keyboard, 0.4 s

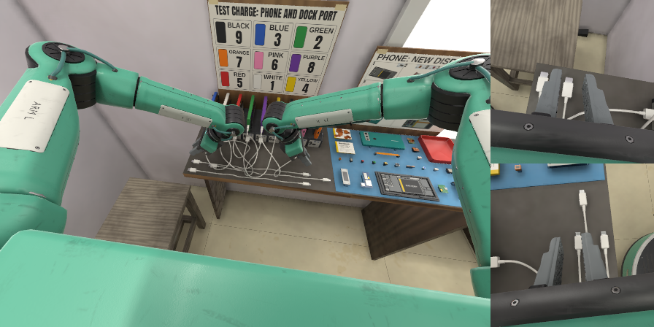R 215 546 417, 60 79 -11, -8 -8 -99, 22. L -183 543 463, -70 71 9, 13 0 99, 25. Base. Camera 631, 0 81 59, 100 0 0

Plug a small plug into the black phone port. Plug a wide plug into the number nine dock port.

R> d4 f36 s8 i3 e5 l6 L> a1 f38
